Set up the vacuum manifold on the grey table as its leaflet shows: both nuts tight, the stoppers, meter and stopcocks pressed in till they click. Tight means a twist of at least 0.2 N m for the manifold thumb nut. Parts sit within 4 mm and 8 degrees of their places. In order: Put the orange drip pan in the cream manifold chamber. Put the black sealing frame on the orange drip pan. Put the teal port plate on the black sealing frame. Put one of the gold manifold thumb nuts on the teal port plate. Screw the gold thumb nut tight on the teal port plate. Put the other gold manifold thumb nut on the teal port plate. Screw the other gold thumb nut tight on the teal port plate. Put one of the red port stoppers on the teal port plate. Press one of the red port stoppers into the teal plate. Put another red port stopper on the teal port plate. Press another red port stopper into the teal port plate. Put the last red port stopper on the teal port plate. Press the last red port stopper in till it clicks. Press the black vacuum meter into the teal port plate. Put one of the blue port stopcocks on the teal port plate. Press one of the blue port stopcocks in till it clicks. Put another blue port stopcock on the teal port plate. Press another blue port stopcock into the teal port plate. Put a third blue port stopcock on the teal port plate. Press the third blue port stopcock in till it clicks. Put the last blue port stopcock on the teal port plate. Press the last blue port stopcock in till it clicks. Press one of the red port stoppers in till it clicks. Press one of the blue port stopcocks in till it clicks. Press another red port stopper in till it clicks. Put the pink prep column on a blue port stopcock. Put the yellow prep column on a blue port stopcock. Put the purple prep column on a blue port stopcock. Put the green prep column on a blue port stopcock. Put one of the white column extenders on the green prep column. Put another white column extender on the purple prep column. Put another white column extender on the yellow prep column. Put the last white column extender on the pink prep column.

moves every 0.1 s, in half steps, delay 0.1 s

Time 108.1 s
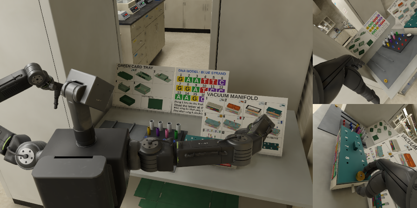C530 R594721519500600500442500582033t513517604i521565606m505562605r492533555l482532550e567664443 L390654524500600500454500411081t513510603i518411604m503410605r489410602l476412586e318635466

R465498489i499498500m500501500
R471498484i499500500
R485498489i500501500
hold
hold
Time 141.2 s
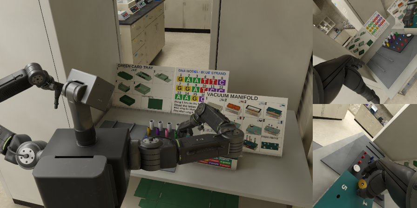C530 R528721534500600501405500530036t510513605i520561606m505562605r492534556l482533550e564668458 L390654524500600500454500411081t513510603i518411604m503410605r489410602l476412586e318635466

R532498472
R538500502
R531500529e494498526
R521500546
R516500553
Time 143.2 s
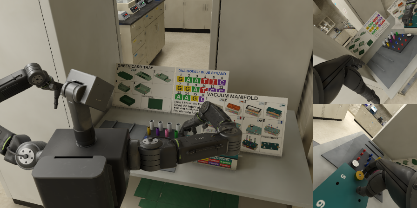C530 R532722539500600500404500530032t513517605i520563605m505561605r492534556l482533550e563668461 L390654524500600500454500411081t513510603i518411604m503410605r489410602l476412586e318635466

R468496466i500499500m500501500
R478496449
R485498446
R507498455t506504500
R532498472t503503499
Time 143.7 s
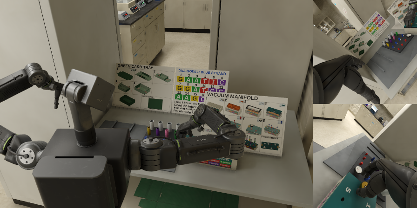C530 R527721532500600501405500530033t512516605i520561605m505562605r492534556l482533550e565667456 L390654523500600500454500411081t513510603i518411604m503410605r489410602l476412586e318635466

R538500502t501501500
R531500529
R521500546e488504548
R516498553
R493500545m499493499
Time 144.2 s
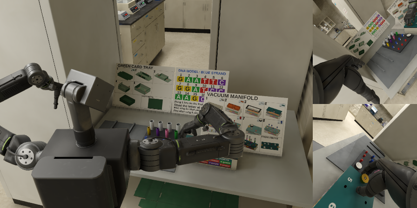C530 R533721535499600500404500529035t513517605i521565606m506566606r492534556l482533550e565667457 L390654523500600500454500411081t513510603i518411604m503410605r489410602l476412586e318635466

R470500527
R461498494m500499500
R466496468
R478496449m500501500
R485498446
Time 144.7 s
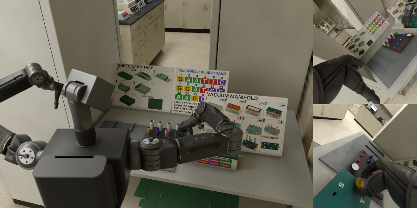C530 R528721537500600501405500530034t510514605i520561605m505561605r492534556l482533550e564668461 L390654524500600500454500411081t513510603i518411604m503410605r489410602l476412586e318635466

R507498455
R532498472
R538500502
R531500529
R521500546
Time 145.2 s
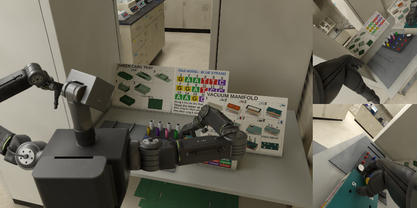C530 R531721530500600501405500530032t513517605i520561605m505562605r492534556l482533550e566666453 L390654523500600500454500411081t513510603i518411604m503410605r489410602l476412586e318635466

R516498553
R502500540m499493499
R487500522
R479500491i499496500m500499500
R478498469i500499500m500501500
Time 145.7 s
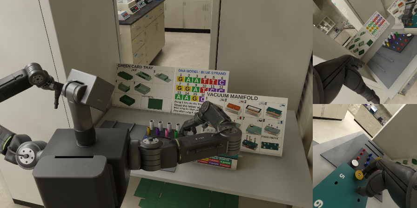C530 R532722539500600500405500530031t513517605i520562605m505561605r492534556l482533550e563668462 L390654524500600500454500411081t513510603i518411604m503410605r489410602l476412586e318635466

R486498468
hold
hold
hold
hold
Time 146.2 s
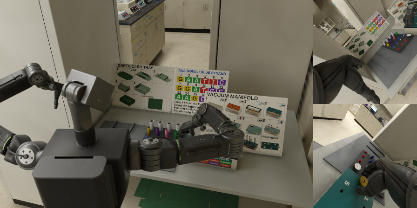C530 R530722535500600500405500530031t513517605i520561605m505562605r492534556l482533550e565668458 L390654523500600500454500411081t513510603i518411604m503410605r489410602l476412586e318635466

R499500498t500504500i500497500m500497500
R497500500t500506500i500495500m500492500
Ri500495500m500495500
R500498500500508500500t500506500i500494500m500495500
R500500500500546500500t500502499i500499500m500499500
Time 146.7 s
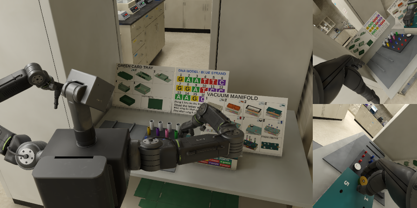C530 R530722535500600500405500530022t513521605i520556605m505556605r492534556l482533550e564668458 L390654523500600500454500411081t513510603i518411604m503410605r489410602l476412586e318635466

R499500498499590498500t500509498i499497499m500497499r500500499l500500499
R499500496499618498500t501518494i499493497m500492497r500500497l500500498
R499500496501622502500t503525491i498488496m499488495l501500498
R499498498502588503500t506523491m499484493l501500498
Rt510522492i498491497m498481492r500500498l501500498
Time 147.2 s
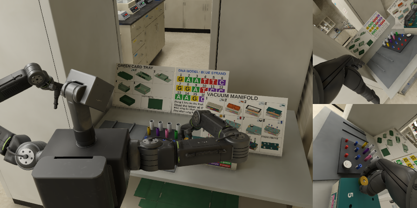C530 R530722535501600499447501585019t505525603i520553604m507560607r492534553l482533548e567665448 L390654523500600500454500411081t513510603i518411604m503410605r489410602l476412586e318635466

Rt515522492i499493498m497481492r500500498
R504496499502504499500t517523492i499494498m496480491r500500498l500500498
Rt518523492m496481492r500500498l500500498
Rt518523491m496482492r500500498
R503498500499508498500
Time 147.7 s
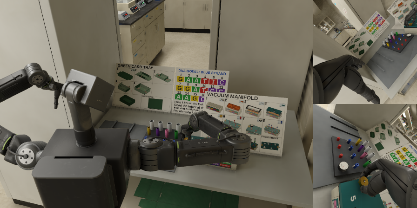C530 R530722535500600500457500590019t504525603i520552604m509560607r492534551l482533546e567665446 L390654523500600500454500411081t513510603i518411604m503410605r489410602l476412586e318635466

R503498498499542498500t519524491r500501498l500501498
R503498498499582498500m495481491
R503498500502580499500
R507498502502550499500t502521491i499493497m495482493r500501499l500501499
Rt494508497i499494498m497482493
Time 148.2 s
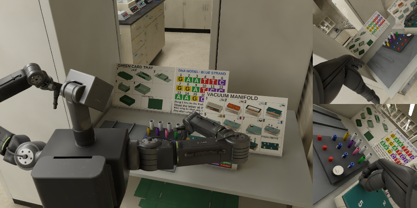C530 R528722535499600500489500599001t522540599i519548603m508560606r492534548l482534544e567665446 L389654523500600500454500411081t513510603i518411604m503410605r489410602l476412586e318635466

Rt494504499m499489497
Rr499501499
hold
R510504493499502498500t494499501i500496499m500492497r500500501l500500501
R510506493t493487504i501505501m500501499l501499503
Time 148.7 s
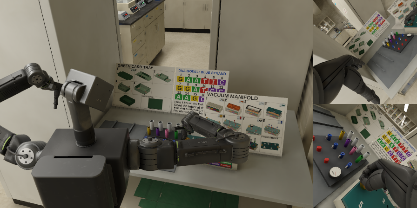C530 R529722536499600500497500600000t521543599i519549604m505553605r491536547l482535543e567665447 L389654524500600500454500411081t513510603i518411604m503410605r489410602l476412586e318635466

R510504493t492476505i501511501m500508500r500499505l501498506
R510502493t492474505i501512501m500509500r500499504l500499504
R509500496t491473504m500508500
Rt492482501m500503500r500498503l500500501
R500498500t498496500r500499503l500500501
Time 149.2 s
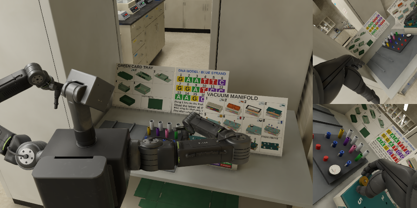C530 R530722535500600500498500600030t514518604i520561605m506562605r492534552l482533548e567665446 L390654523500600500454500411081t513510603i518411604m503410605r489410602l476412586e318635466

Rt501503500r500500502l500500501
Rr500500501l500500501
Rr500501501
hold
R499500498500498500500l501500501
R498500497500464500500
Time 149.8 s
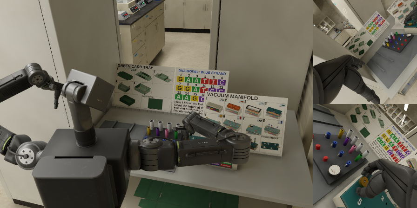C530 R530722535500600500498500600034t512516604i520562605m505563605r492534555l482533549e567665446 L390654523500600500454500411081t513510603i518411604m503410605r489410602l476412586e318635466

R499500496500422500500
R503498498500390500500
R503498500503378500500m500500501e497502530
R500498503502374503500
R497498502502370503500m500501501
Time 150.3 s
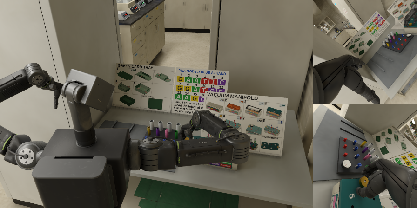C530 R531722535501600499436502577033t512516604i520562605m505562605r492534555l482533550e567665447 L390654523500600500454500411081t513510603i518411604m503410605r489410602l476412586e318634466

R496496501502396503500e485508568
R496496501502438503500t499501500
hold
hold
hold
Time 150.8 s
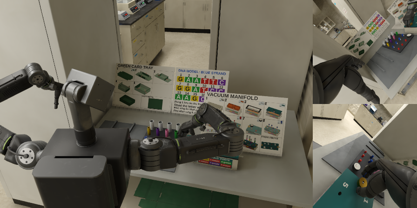C530 R530722535500600500405500530033t512516604i520562605m505562606r492534555l482533550e564667458 L390654524500600500454500411081t513510603i518411604m503410605r489410602l476412586e318635466

R500498497
R503498498
R506498495
R506498495
hold
hold
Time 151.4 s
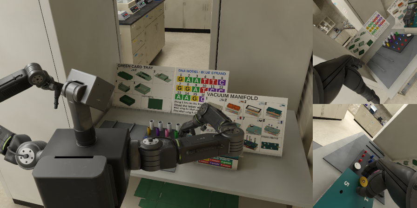C530 R531722535500600500405500530033t512517604i520562605m505562606r492534555l482533550e565666458 L390654524500600500454500411081t513510603i518411604m503410605r489410602l476412586e318634466

hold
Rt500502500i500498500m500497500
Rt500508500i500492500m500494500
Rt500510500i500490500
Rt500504500i500495500m500494500
Rt500499500i500498500m500497500
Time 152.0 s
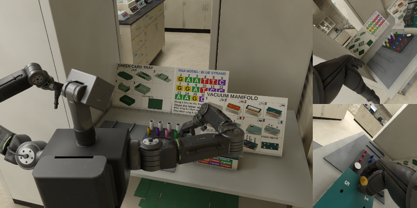C530 R531722535500600500405500530020t512523605i520555605m505557606r492534555l482533550e565666458 L390654523500600500454500411081t513510603i518411604m503410605r489410602l476412586e318634466

Rt501508498i499497499m500495498r500500499l500500499
Rt502518494i498492497m500492496r500500497l500500498
hold
Rt502517495i499492498m500492497l500500498
Rm499491497r500500498l500500498
R499498498500506500500t502517495r500500498
R499498498500532500500t502518494i499492497r500500498l501500498
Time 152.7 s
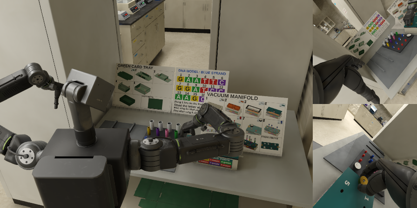C530 R531722535500600500405500530017t513524604i520553605m506555605r492534552l482533547e565666458 L390654523500600500454500411081t513510603i518411604m503410605r489410602l476412586e318634466

R499498498499562498500m500491496r500500498
R499498498499584498500t502519493m500490496r500500498l500501498
R499498498500586500500t503520493i498491497m500489496r500500498l500500498
R500498500501560502500t504521492m499488495r500501498l500500498
Rt505523492i498490497m499487495l500501499
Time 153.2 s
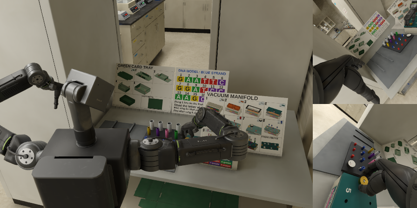C530 R531722535501600499427501569017t510525604i521552605m506556605r492534549l482534545e566665450 L390654523500600500454500411081t513510603i518411604m503410605r489410602l476412586e318634466

R502498499501510502500t506523491m499486494l500501499
Rt507523491r499501499
R502498499l500501499
R502498499500504500500
R502498499500520500500t507522492i498491497m499487495r500501499
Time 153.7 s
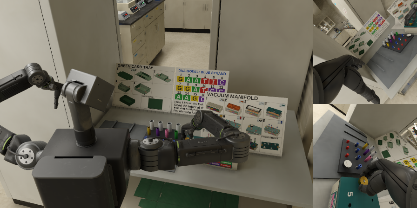C530 R531722535500600500437500578016t510525604i521552605m506556605r492535548l482535543e567665448 L390654524500600500454500411081t513510603i518411604m503410605r489410602l476412586e318634466

R502498499500538500500
R502498499500534500500t508521493i498492497
Rt508520493
hold
Rm499488495
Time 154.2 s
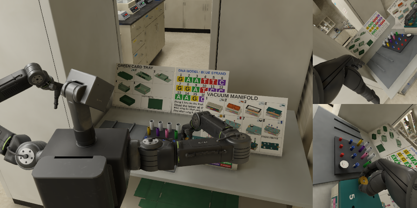C530 R531722535499600500452499588017t510525604i521552605m506556606r492536547l482535542e567664446 L390654523500600500454500411081t513510603i518411604m503410605r489410602l476412586e318634466

hold
R502498499499506498500
R502498499499522498500
R502498499500540500500t509520493i497492497
R502498499500536500500
hold
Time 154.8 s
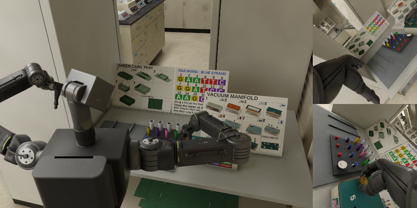C530 R531722535500600500462500593017t510525604i521552605m506556605r492536547l482535542e567664445 L390654523500600500454500411081t513510603i518411604m503410605r489410602l476412586e318634466

Rt510521493i497491497m499487495
hold
hold
R500498497500522500500
R500500497500540500500
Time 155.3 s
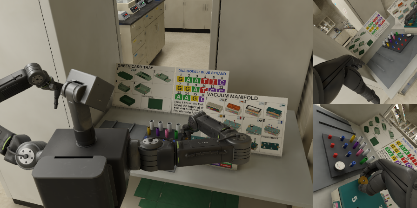C530 R531722535500600500470500595017t511525604i521553605m505556605r492536547l482535542e567664445 L390654523500600500454500411081t513510603i518411604m503410605r489410602l476412586e318634466

R500500497500536500500
R502498499500520500500t511520493m499488495
hold
hold
hold
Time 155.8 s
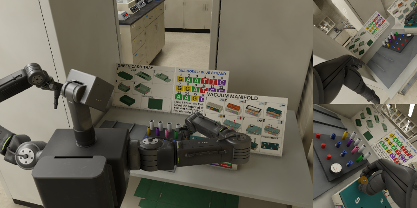C530 R531722535500600500488500599017t511525604i521553605m505556605r492536547l482535542e567664445 L390654523500600500454500411081t513510603i518411604m503410605r489410602l476412586e318634466

R502500496497548500500
R503500498497586500500
R503498498502580499500
R504498499503546498500t509520492i497488496m500485494
R508500497502516499500t501517493i498491497m500484493
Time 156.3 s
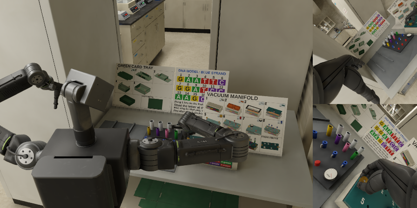C530 R530722535500600500523500597013t518528604i520551605m504557606r492536547l482535542e567665449 L389654524500600500454500411081t513510603i518411604m503410605r489410602l476412586e318634466

Rt493510496m500488496
Rt492506499i499496499
Rt491502500m500492497
Rt494500501i499496499m500492497
R504502492t493494502i500500499m501496498r500500501l500500501
R504504492498500501500t492484504i501508501m501504500r500498505l501498505
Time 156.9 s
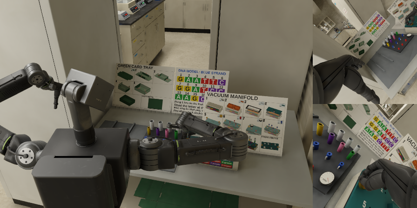C530 R531722536500600501530499595000t523541600i519548604m504552605r492536547l482535542e566666450 L390654524500600500454500411081t513510603i518411604m503410605r489410602l476412586e318635466

R504502492t491477505i501513501m501510500r500499506
R504500492t490474505i501512501m500510500r500498507l501498505
Rt488471505l500499503
Rt486472503m500502500
Rt485475501r500500501l500500501
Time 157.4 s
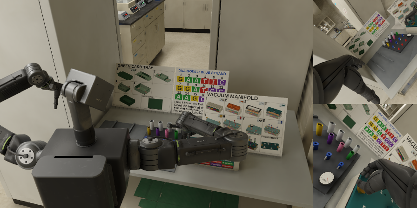C530 R531721536500600501531499595021t521528602i520561605m505562605r492534554l482533549e566666450 L390654524500600500454500411081t513510603i518411604m503410605r489410602l476412586e318635466

Rt483475500l500500501
Rt482475500
Rt481475499
Rt482481498
R505506494500490500500t484487497
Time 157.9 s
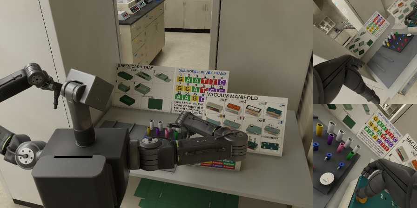C530 R530721536500600501531499595036t516514604i520562605m506562605r492534555l482533550e566666450 L389654524500600500454500411081t513510603i518411604m503410605r489410602l476412586e318635466

R505504494499452498500t484492497
R507506492497408500500t485494498
R510504490500380500500t484496498
R515504494501372502500t480497498
R520504497504370502500t477497498
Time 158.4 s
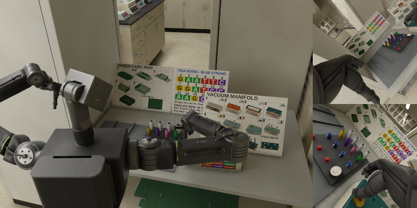C530 R529721535501600498488502599039t521510605i520562605m506562605r492534555l482533550e567665446 L388654523500600500454500411081t513510603i518411604m503410605r489410602l476412586e318634466

R517502503505370504500t476498497
R509500506506404505500t478499497
R504500505506448505500t480498497
Rt484498497
Rt489498498
